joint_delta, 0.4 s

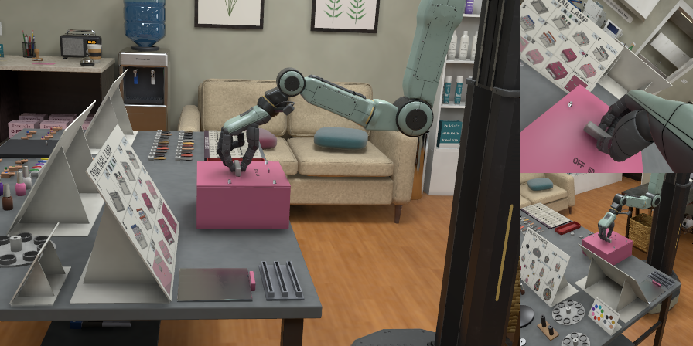R joints 2 2 109 1 -71 -2, 598 6 143, 5 0 -100, 100 0 5, 8, tips 20 42 148, 31 69 150, 8 70 150, -13 51 68. Torso joints 733. Base. Camera 698 1608 577, -10 -96 -27, -100 9 4

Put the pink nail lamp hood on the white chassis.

R500498497500507500492t501506498i500497499m500497499r500499500
